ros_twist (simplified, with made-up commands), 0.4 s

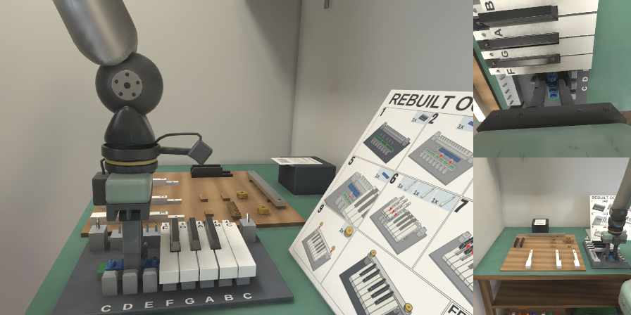R 88 -311 35, 0 1 -100, -100 2 0, 25. Base. Camera -345 -347 262, 95 -22 -21, -21 -98 4

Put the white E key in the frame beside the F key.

twist: {linear: {x: 0.095, y: -0.016, z: 0.109}, angular: {x: 0.00, y: 0.00, z: 0.00}}
gripper: {position: 0.025}
cmd_vel: {linear: {x: 0.000, y: 0.000}, angular: {z: 0.000}}
